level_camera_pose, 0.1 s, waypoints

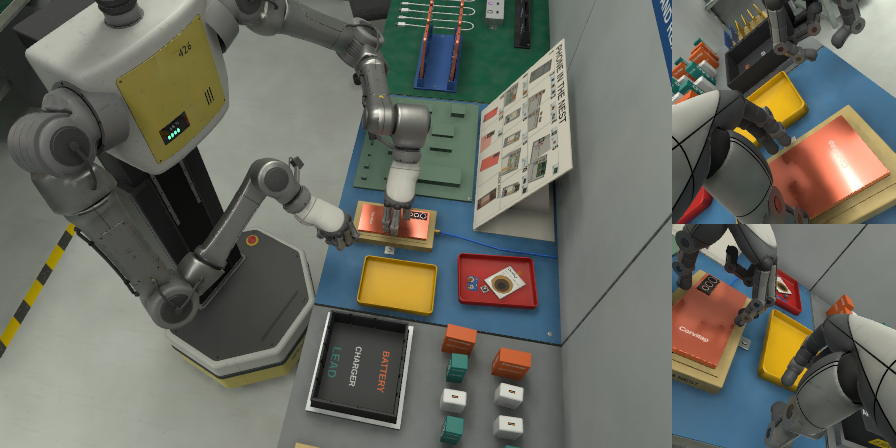R -52 985 629, 10 99 -4, 91 -11 -40, 9, tips 17 33 122, 18 69 123, 7 47 80, -11 43 71. L 81 1002 710, 0 100 0, 20 0 98, 68, tips 12 -9 134, 26 -92 136, 7 -93 135, -11 -43 71. Base. Camera 1860, -5 82 57, 100 6 0
R487746407510599496591489460009t500500500i500500500m500500500r500500500 L520751427500600500520500598068t500500500i500500500m500500500r500500500 B500500500

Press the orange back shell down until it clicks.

R487746407510599496591489460008 L521752427500600500519500598061t500497500i500503500m500505500r500499501
